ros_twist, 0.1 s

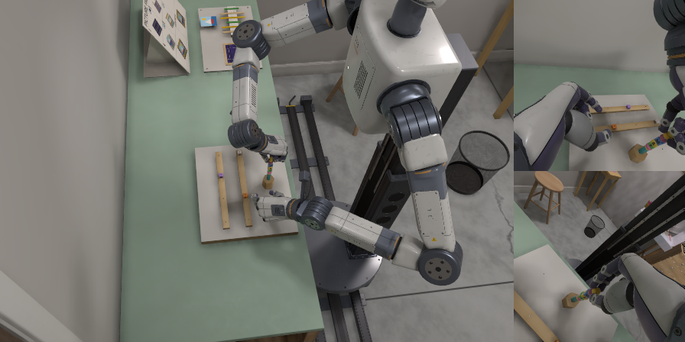R 339 -2 189, 0 0 -100, -95 -30 0, 7, tips 15 34 125, 24 55 126, 7 58 126, -10 40 66, -21 39 60. L 381 133 191, 7 -74 -67, -100 -10 0, 20, tips 15 -22 124, 15 -71 126, 6 -43 74, -10 -41 66, -21 -39 59. Base. Camera 541 828 1388, -10 -55 -83, -99 14 3

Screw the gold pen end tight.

right_twist: {linear: {x: -0.003, y: 0.002, z: -0.005}, angular: {x: -0.02, y: -0.01, z: -1.98}}
right_gripper: {position: 0.000}
right_thumb: {thumb_x: 0.004, thumb_y: 0.054, thumb_z: -0.011}
right_index: {index_x: 0.000, index_y: 0.000, index_z: 0.000}
right_middle: {middle_x: -0.005, middle_y: -0.029, middle_z: -0.007}
right_ring: {ring_x: 0.000, ring_y: 0.000, ring_z: 0.000}
right_little: {little_x: -0.001, little_y: 0.000, little_z: -0.010}
left_twist: {linear: {x: 0.000, y: 0.000, z: 0.000}, angular: {x: 0.00, y: 0.00, z: 0.00}}
left_gripper: {position: 0.020}
left_thumb: {thumb_x: 0.000, thumb_y: 0.000, thumb_z: 0.000}
left_index: {index_x: 0.000, index_y: 0.000, index_z: 0.000}
left_middle: {middle_x: 0.000, middle_y: 0.000, middle_z: 0.000}
left_ring: {ring_x: 0.000, ring_y: 0.000, ring_z: 0.000}
left_little: {little_x: 0.000, little_y: 0.000, little_z: 0.000}
cmd_vel: {linear: {x: 0.000, y: 0.000}, angular: {z: 0.00}}
